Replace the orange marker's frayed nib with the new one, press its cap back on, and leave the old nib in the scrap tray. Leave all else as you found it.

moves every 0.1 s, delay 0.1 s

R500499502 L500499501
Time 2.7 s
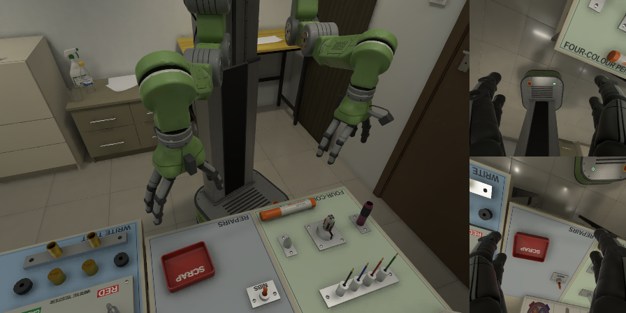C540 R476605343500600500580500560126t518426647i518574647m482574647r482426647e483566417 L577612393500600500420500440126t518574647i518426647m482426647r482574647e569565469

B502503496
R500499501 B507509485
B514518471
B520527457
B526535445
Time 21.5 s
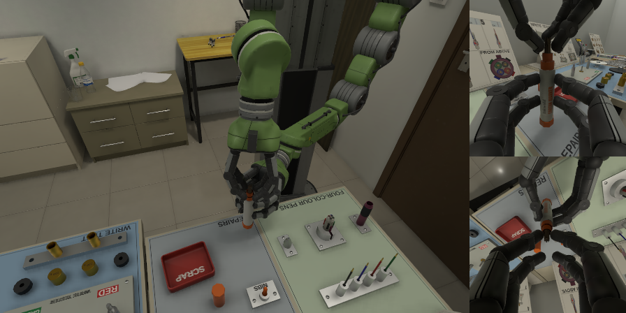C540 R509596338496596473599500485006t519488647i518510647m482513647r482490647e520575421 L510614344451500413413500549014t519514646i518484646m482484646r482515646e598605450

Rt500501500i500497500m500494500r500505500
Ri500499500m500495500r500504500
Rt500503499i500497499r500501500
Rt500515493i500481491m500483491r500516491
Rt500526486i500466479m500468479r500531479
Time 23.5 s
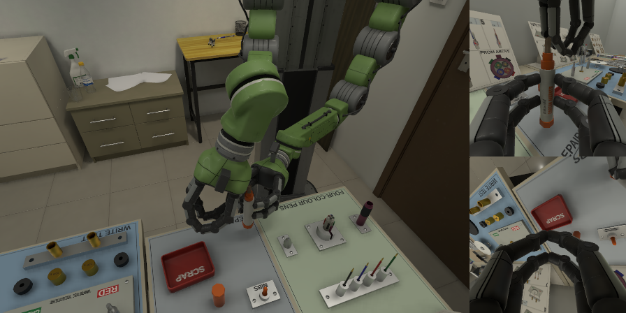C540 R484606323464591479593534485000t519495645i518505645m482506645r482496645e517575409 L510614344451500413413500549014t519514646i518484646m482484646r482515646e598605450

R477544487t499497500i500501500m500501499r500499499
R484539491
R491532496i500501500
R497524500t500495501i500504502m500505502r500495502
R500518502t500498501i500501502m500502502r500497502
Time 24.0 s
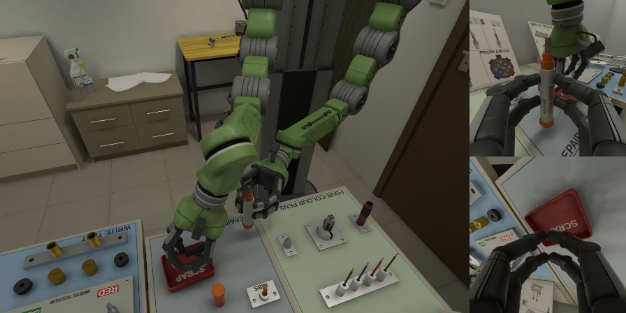C540 R476625318464591478593534485000t518491645i518506646m482508645r482494645e514581407 L510614344451500413413500549014t519514646i518484646m482484646r482515646e598605450

R501510502i500500501r500499501
Ri500498500m500498500
Rt500502501m500496500r500503500
Ri500498500m500496500
R501498501t500496500i500507500m500505500r500494500
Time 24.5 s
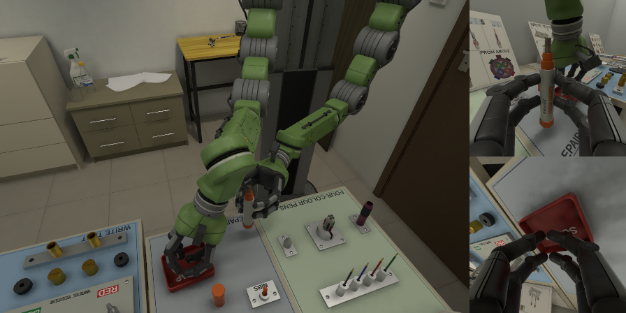C540 R476628319464590478593534485001t518490647i518507647m482509647r482493646e514583408 L510614344451500413413500549014t519514646i518484646m482484646r482515646e598605450

R502489502t500490500i500513500m500511500r500488500
R504477503500500499500t500485500i500518500m500516500r500483500e500489499 Le499501499
R511467508500500496500t500489500
R518461513499500493500i500508500
R524458517499500490500t500499500r500497500
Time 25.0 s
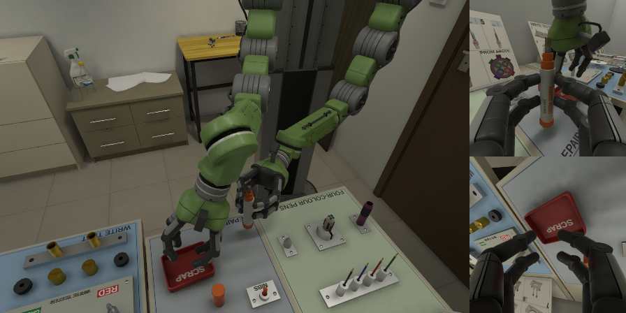C540 R481616321469592476595528485032t518476647i518524647m482523647r482477647e514579409 L510614344451500413413500549014t519514646i518484646m482484646r482515646e598605450

R527458518499500489500
R527458518499500489500
R527459518499500488500
R528460519499500488500
R530463520500500489500i500499500
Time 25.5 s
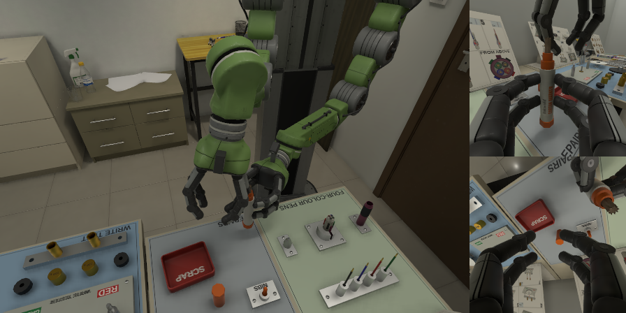C540 R496594330488595473598508484033t518476647i518525647m482524647r482476647e515572414 L510614344451500413413500549014t519514646i518484646m482484646r482515646e598605450

R534474521500500492500
R534488521500500495500
R525503515
R513512508
R505510503
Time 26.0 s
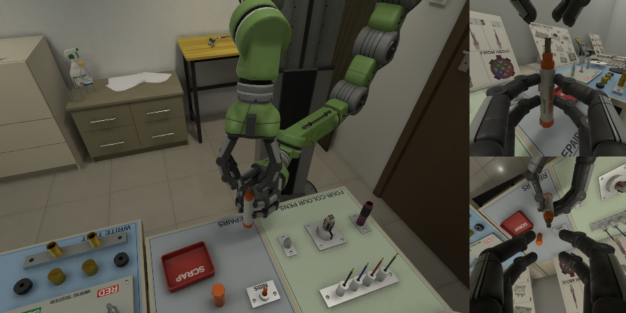C540 R509589338495596472599500484032t518476647i518524647m482524647r482476647e519570420 L510614344451500413413500549014t519514646i518484646m482484646r482515646e598605450

hold
hold
R501499502
R501500502t500503500i500496500m500496500r500503500
R500505500t500505500i500494500m500494500r500505500
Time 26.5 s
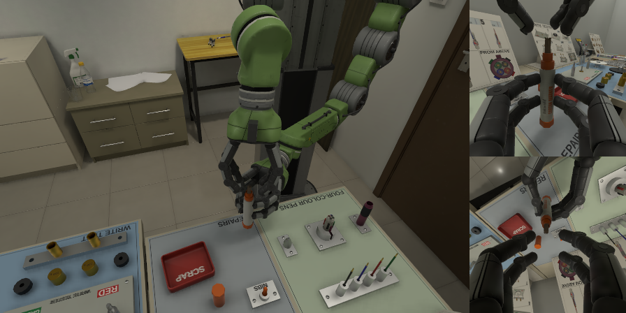C540 R509591339496596473599500484031t518477647i518523647m482524647r482476647e519572421 L510614344451500413413500549014t519514646i518484646m482484646r482515646e598605450

R499510499t500505500r500505500
R500511499t500505500i500494500m500494500r500505500
R501509501t500505500i500494500m500494500r500505500
R501504502t500505500i500494500m500494500r500505500
R501501502t500505500i500494500m500494500r500505500
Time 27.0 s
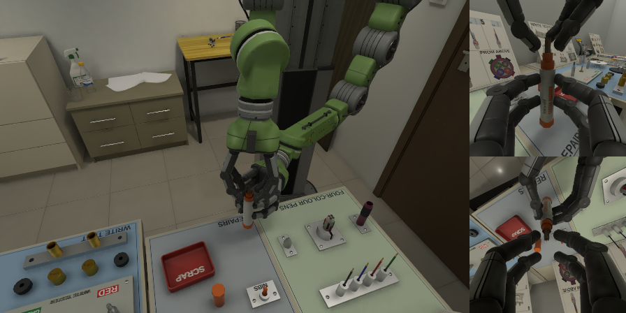C540 R509596338496596473599500484014t518485647i518514647m482515647r482484647e519576421 L510614344451500413413500549014t519514646i518484646m482484646r482515646e598605450

Rt500505500i500494500m500494500r500505500
R501499501t500505500i500494500m500494500r500505500
Rt500505500i500494500m500494500r500505500
Rt500500499i500499499m500494499r500505500
Rt500500499r500505500
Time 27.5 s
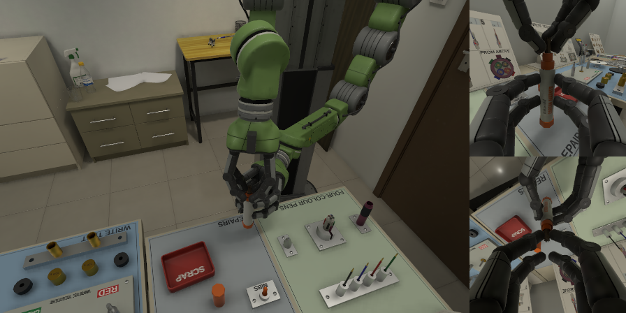C540 R509596338496596473599500484005t518489648i518510648m482507647r482491647e519576421 L510614344451500413413500549014t519514646i518484646m482484646r482515646e598605450

Rr500505500
Rt500514494i500480491m500483491r500516492
Rt500526487i500465479m500468479r500531479
Rt500533480i500456468m500459467r500540468
Ri500457468
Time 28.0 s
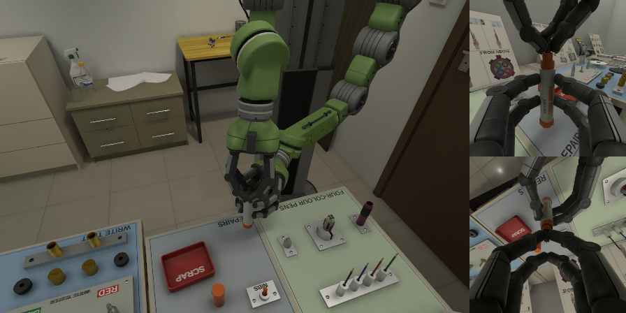C540 R509596338496596473599500484001t518491646i518508646m482504646r482495646e519576421 L510614344451500413413500549014t519514646i518484646m482484646r482515646e598605450

Rt500528482i500459471m500463471r500535473
Rt500522487i500466479m500470480r500528481
Rt500516492i500475487m500478488r500520488
Rt500515493i500477488m500480489r500518490
hold
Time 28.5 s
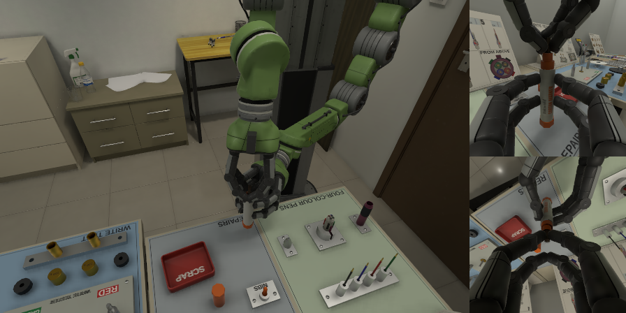C540 R509596338496596473599500484002t518491646i518508647m482504646r482493646e519576421 L510614344451500413413500549014t519514646i518484646m482484646r482515646e598605450

hold
hold
R500499500
hold
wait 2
R501494501
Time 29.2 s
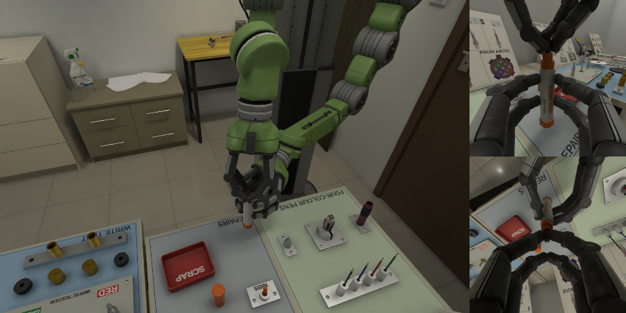C540 R509596338496596473599500484002t518491647i518508647m482504646r482493646e519576421 L510614344451500413413500549014t519514646i518484646m482484646r482515646e598605450

R501489501
R501486501t500517491i500475486m500478487r500521488 Li501543470m501542472r501460474
R501485501t500516492i500477488m500480489r500519489
R498479499501500501500
R492477495501500503500
